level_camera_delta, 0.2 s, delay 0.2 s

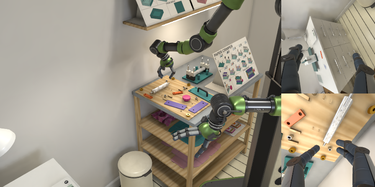R 128 898 1671, -4 99 14, -96 -8 26, 43, tips 0 -31 146, 12 29 147, -12 29 146. L 152 799 856, -76 65 -1, 65 76 1, 126, tips 0 75 145, 12 -74 147, -12 -74 147. Base. Camera 996, -3 52 85, 100 6 0

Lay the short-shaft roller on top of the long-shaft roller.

R460516471494540508499t500500500i500500500m500500500 L500500500500500500500i500500500m500500500 B500500500
